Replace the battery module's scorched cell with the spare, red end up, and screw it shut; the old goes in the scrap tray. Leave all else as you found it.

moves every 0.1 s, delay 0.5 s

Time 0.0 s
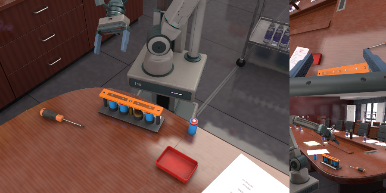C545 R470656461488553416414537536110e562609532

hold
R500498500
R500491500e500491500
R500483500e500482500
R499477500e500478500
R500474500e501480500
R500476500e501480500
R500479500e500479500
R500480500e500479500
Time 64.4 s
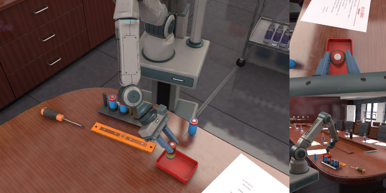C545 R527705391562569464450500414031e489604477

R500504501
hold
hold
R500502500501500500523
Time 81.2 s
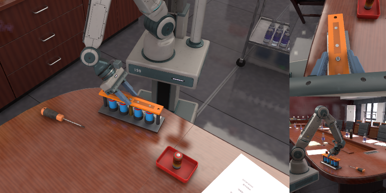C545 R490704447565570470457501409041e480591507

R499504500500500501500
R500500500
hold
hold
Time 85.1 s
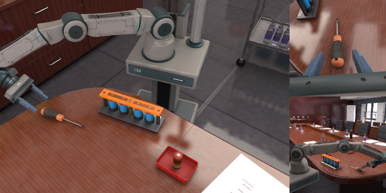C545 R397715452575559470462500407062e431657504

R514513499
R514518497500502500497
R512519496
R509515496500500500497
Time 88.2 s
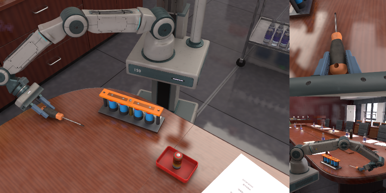C545 R405723450573559466458500409033e433650504

R534461493505484516500
R538464491504482518500e544448493
R540466490503481520500
R540468490502481521500
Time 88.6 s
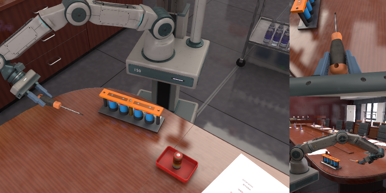C545 R407704449572562469461500408033e438636504

R541469488500480521500
R541470487499480521500
R540472487497480521500
R540475486496480520500
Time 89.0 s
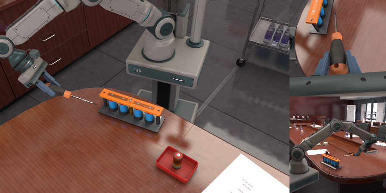C545 R421687446561579489482500402033e454613500

R536483487495483518500
R530493488495486514500
R520506493496490509500
R512516497498495505500
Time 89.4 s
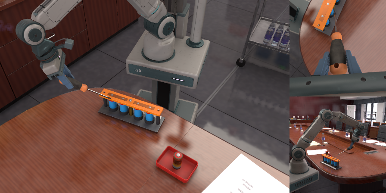C545 R439674441533594504512500401033e478594501

R510518501499498502500
R512515504
R517507508
R521500510
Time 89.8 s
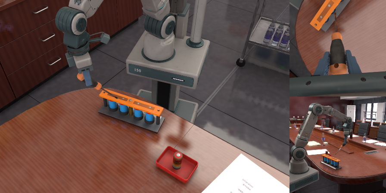C545 R455667435505600502537500407033e495585507

R523496511
R523495512501500499500
R523495512
R524495511
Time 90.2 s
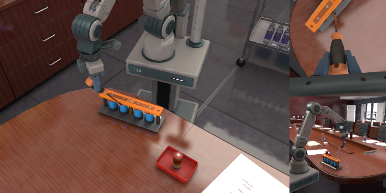C545 R460674435500600500542500409033e499583508

R524494511
R521495510
R515497508
R510498505
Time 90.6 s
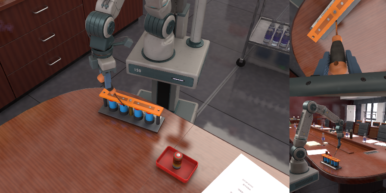C545 R469673440499600499541499409034e504581514

R505498503
hold
R500500501501500499497
hold
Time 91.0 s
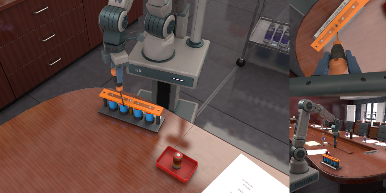C545 R479671444500600499542500409033e510579520

hold
R500499500501500500500
R500499500501500500497
hold
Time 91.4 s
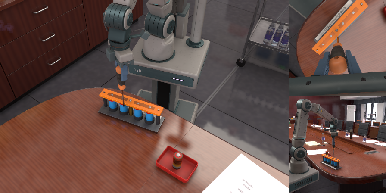C545 R482671445500600500542500409033e511578522

R500500501
hold
R500498501501500500490
R500496500501500500490
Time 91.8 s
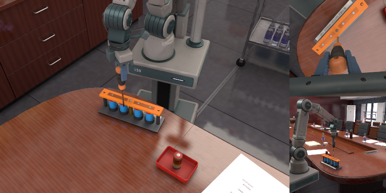C545 R482671445500600500542500409032e511578521

R500491501500500500490
R500486501
R501484501
R503485501
R506489503
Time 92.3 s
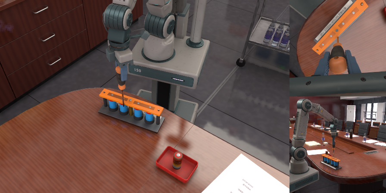C545 R482670445500600500542500409032e511578521

R509494505
R509498505
R507500503
R504500501
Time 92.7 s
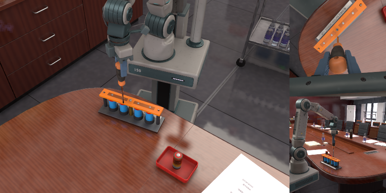C545 R482665446500600500542500409032e512578523

hold
hold
hold
R505500503500478500500
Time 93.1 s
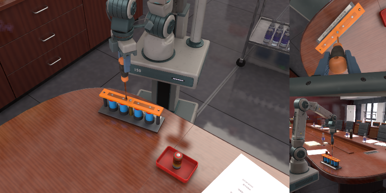C545 R485662447500600500542500409032e515577526

R509501504500456500500
R507500503500448500500
R502500501500447500500
R499500500501447500500
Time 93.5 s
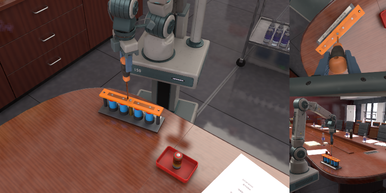C545 R487662448500600500542500409032e515577526

R500500500501447500500
R500500499500447500500
R499499500500447500500
R499499500501447500500
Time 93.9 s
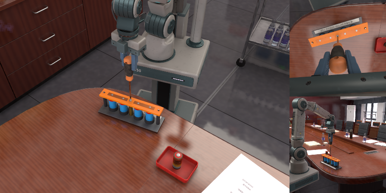C545 R489663449500600500587500450032e516577528

R500500500501447500500
R500500500500447500500
R500499500500447500500
R500499500501448500500
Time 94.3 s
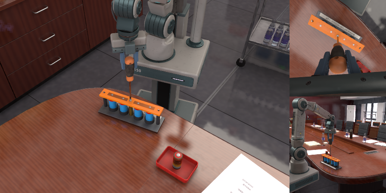C545 R489663449500600500596500528032e516577528

R500500500501451500500
R500500500500469499500
R500500500500489500500
R500500500500498500500
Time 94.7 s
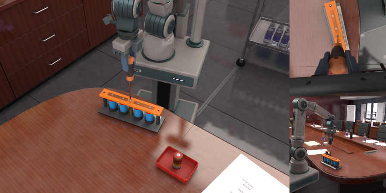C545 R489663449500600500547500588032e516577528

hold
hold
R499499501
R499500501
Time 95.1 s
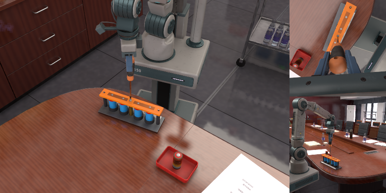C545 R489663449500600500492500600032e516577528

R500502501
R500505500
R500505500
R500504500
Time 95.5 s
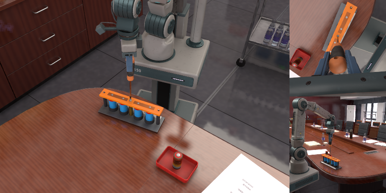C545 R489663449500600500492500600032e516577528

R500503500
hold
hold
R500502500500525500500
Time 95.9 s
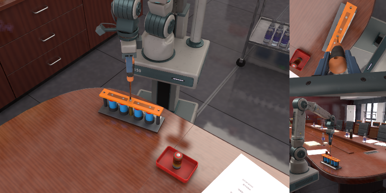C545 R489664449500600500492500600032e516577528

R500502500500550500500
R500502500500559500500
R500502500500559500500
R500502500500559501500
R501503500500560501500
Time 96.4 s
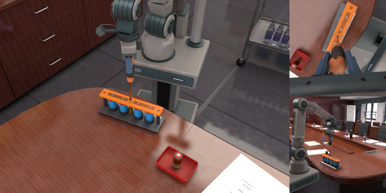C545 R489665449500600500492500600032e516577527

R500503500499560500500
R499502500499560500500
R500502499499560500500
R500502499500560500500
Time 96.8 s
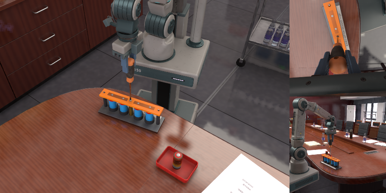C545 R489665449500600500566500575032e516577527

R500502500499560500500
R499502500499560500500
R500502500499559501500
R500502499499559501500
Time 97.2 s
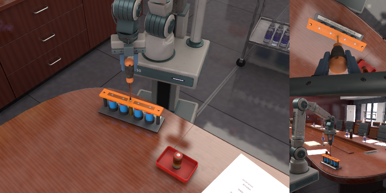C545 R489665449500600500600500496032e516577527

R500502500499560501500
R499502500499560500500
R499502500499560500500
R500502500499560500500
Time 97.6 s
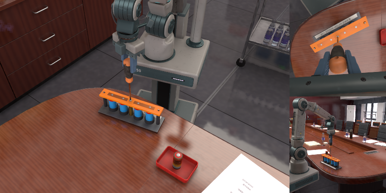C545 R489665449500600500559500419032e516577527

R500502500499559501500
R500502500500555501500
R499502500500535500500
R499502500500513500500
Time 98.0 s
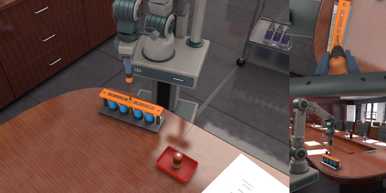C545 R489665449500600500475500403032e516577527

hold
hold
R500497500500502500500
R500494500500500500500
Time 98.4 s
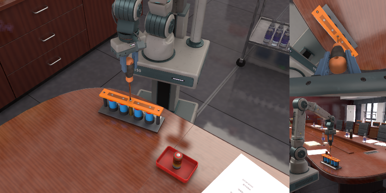C545 R489665449500600500410500456032e516577527

R500494500500478500500
R500497500500453500500
R500499500500442500500
R500500500500441500500
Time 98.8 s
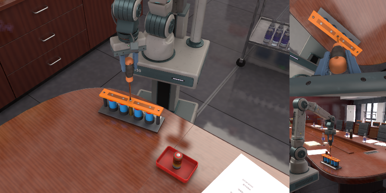C545 R489665449500600500406500467032e516577527

R500500499501441500500
R500500499501441500500
R500500500501441500500
R500499500500441499500
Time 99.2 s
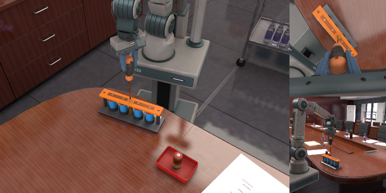C545 R489663449500600500421500438032e516577528

R500499500500440499500
R500500500501440500500
R501500500501441500500
R501500500500441500500
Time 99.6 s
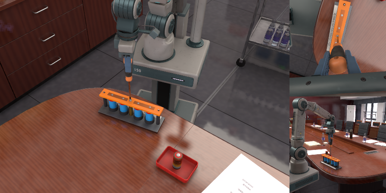C545 R489663448500600500498500400032e516577528

R500500501500440500500
R500499501501440500500
R500499500501441500500
R500500500500441500500
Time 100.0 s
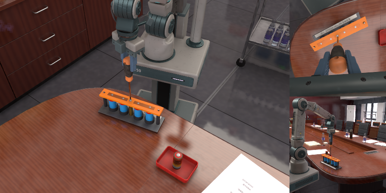C545 R489663449500600500577500436032e516577528

R499500501500440500500
R499500501500440500500
R500500500501441500500
R500499500501441500500
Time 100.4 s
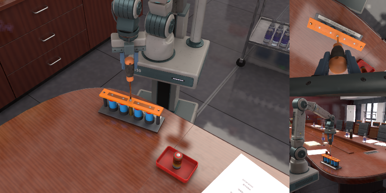C545 R489663449500600500598500520032e516577528

R500499500500440500500
R499500501500444500500
R499500501500465500500
R500500500
